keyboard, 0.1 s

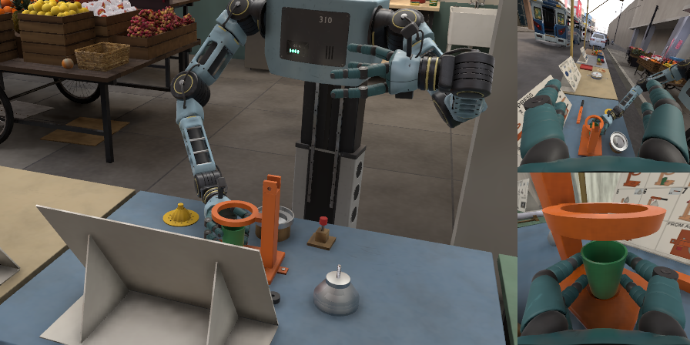R -41 658 1124, 34 18 -92, -94 -1 -35, 47, tips 18 -31 131, 19 33 131, -19 30 131, -19 -29 131. L 172 226 1009, -93 7 37, 35 -19 92, 112, tips 19 66 131, 19 -66 131, -19 -66 131, -19 66 131. Base. Camera 719, 1 40 92, 100 -3 0

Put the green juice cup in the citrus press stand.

R> d1 f1 s2 x15
